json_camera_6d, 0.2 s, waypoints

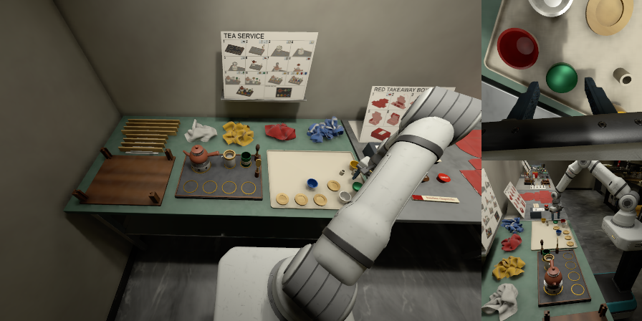R 550 100 889, 0 63 77, -55 -65 53, 61. Base. Camera 806, 0 -63 -78
{"arm": {"position": [0.550, 0.100, 0.889], "rotation": [-0.834, 0.425, -0.351, -0.551, -0.646, 0.528], "gripper": 0.061}, "base": [0.000, 0.000, 0.000]}

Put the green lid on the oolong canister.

{"arm": {"position": [0.549, 0.109, 0.900], "rotation": [-0.834, 0.426, -0.350, -0.551, -0.645, 0.529], "gripper": 0.061}, "base": [0.000, 0.000, 0.000]}
